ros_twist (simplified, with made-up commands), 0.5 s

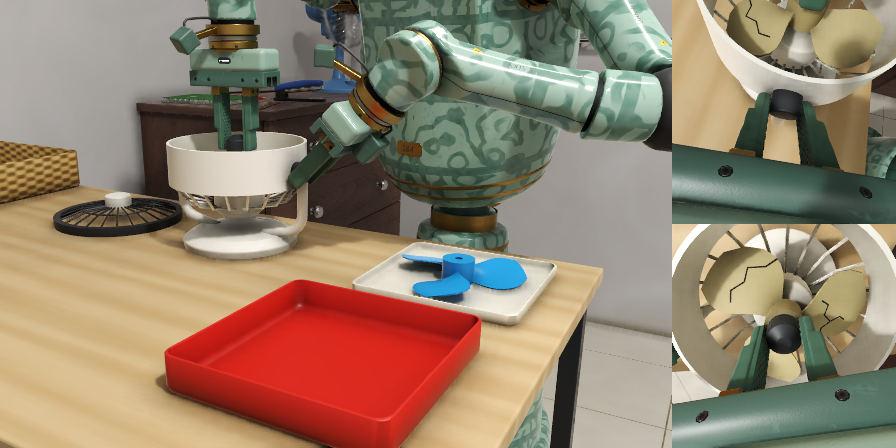R 502 29 895, 0 0 -100, 47 -88 0, 28. L 461 130 859, 29 -65 -70, -92 -40 -1, 25. Base. Camera 969 819 1031, -61 -75 -27, -78 63 0

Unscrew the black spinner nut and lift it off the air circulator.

right_twist: {linear: {x: 0.000, y: 0.001, z: 0.000}, angular: {x: 0.01, y: 0.00, z: 2.23}}
right_gripper: {position: 0.020}
left_twist: {linear: {x: 0.000, y: 0.000, z: 0.000}, angular: {x: 0.00, y: 0.00, z: 0.00}}
left_gripper: {position: 0.015}
cmd_vel: {linear: {x: 0.000, y: 0.000}, angular: {z: 0.000}}
